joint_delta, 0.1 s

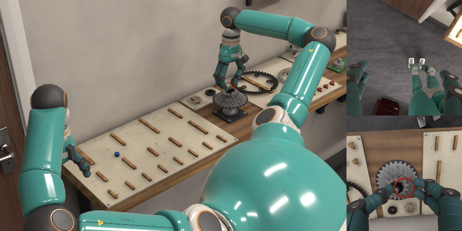R joints 88 125 -61 97 116 -91 -69, 370 -555 979, 0 4 -100, 38 92 4, 34, tips 0 -27 145, 12 24 146, -12 24 146. L joints 158 88 -95 110 -53 105 -33, 399 252 1105, 0 0 -100, 0 -100 0, 126, tips 0 75 145, 12 -74 147, -12 -74 147. Torso joints 373. Base. Camera -331 964 1913, 44 -72 -53, -87 -50 -5

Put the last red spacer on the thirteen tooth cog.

R487487479462489521464485t500506498i500496499m500495499 L500501500500500500500500 B500500500
